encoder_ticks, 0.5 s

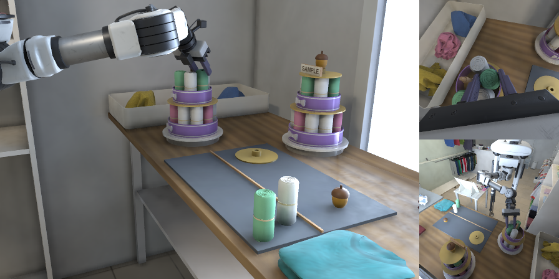R joints 44 101 -87 97 -107 59 44, 904 93 246, 64 19 -75, 30 -96 1, 40. Torso joints 647. Base. Camera 33 -964 449, 62 72 -31, 76 -65 0
2544,3196,1056,3149,834,2721,2545,40,647,0,0,2048

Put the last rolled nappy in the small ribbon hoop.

2541,3193,1052,3146,835,2722,2544,55,647,0,0,2048
